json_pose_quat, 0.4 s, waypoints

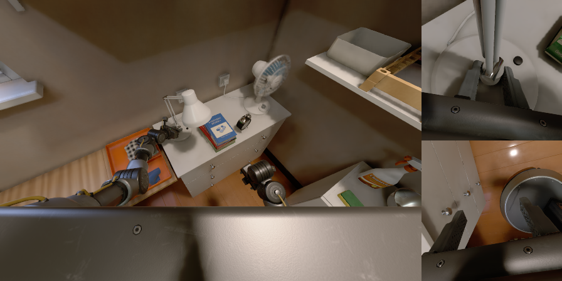R 330 -189 122, 14 0 -99, -85 -52 -12, 79. L 689 219 80, 70 -36 -61, -46 -89 0, 31. Base. Head 0 58. Camera 119 0 844, 53 0 -85, 0 -100 0
{"right": {"position": [0.330, -0.189, 0.122], "rotation": [0.033, -0.868, 0.491, -0.063], "gripper": 0.079}, "left": {"position": [0.689, 0.219, 0.080], "rotation": [0.105, 0.872, -0.212, 0.428], "gripper": 0.031}, "base": [0.000, 0.000, 0.000], "head": [0.000, 1.014]}

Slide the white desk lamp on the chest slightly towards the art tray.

{"left": {"position": [0.689, 0.224, 0.080], "rotation": [0.115, 0.865, -0.240, 0.424], "gripper": 0.025}}
